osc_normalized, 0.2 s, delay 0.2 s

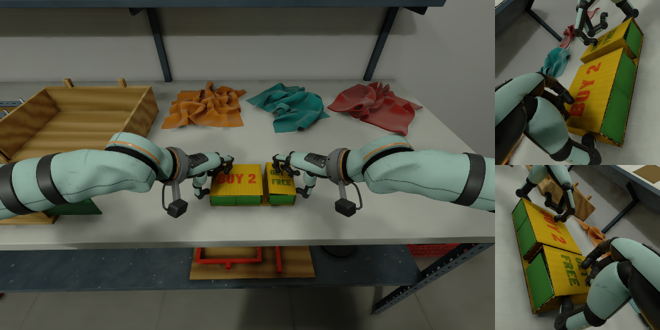R 580 -85 30, 15 31 -94, 66 68 33, 30, tips 12 10 91, 13 69 91, 5 36 63. L 579 63 29, 17 -17 -97, -72 66 -23, 30, tips 13 -10 91, 13 -69 91, 5 -37 63. Base. Head 0 26. Camera 257 -1 403, 71 0 -70, 0 -100 0

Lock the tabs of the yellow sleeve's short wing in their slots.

[-0.004, -0.003, -0.007, -0.058, 0.005, -0.027, 0.26, 0.006, -0.001, -0.001, 0.000, 0.000, 0.000, 0.000, 0.000, 0.000, 0.000, 0.000, 0.000, 0.000, 0.000, 0.000, 0.25, 0.000, 0.000, 0.000, 0.000, 0.000, 0.000, 0.000, 0.000, 0.000, 0.000, 0.000, 0.000, 0.000, 0.000]
